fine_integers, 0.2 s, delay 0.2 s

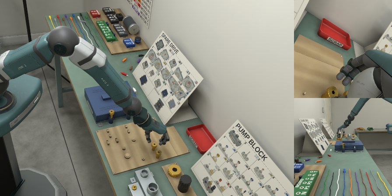R 669 190 63, 3 1 -100, 96 27 3, 34, tips 15 23 124, 24 72 125, 6 71 125. Base. Camera 782 -706 1109, -15 73 -67, 94 30 12
66886,18972,6285,18850,24936,353,3358,1459,2266,12446,2412,7153,12502,628,7094,12490,0,0,0

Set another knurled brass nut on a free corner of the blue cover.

66895,18944,4067,18858,24937,344,3365,1474,2218,12371,2409,7157,12499,626,7096,12486,3,0,-4
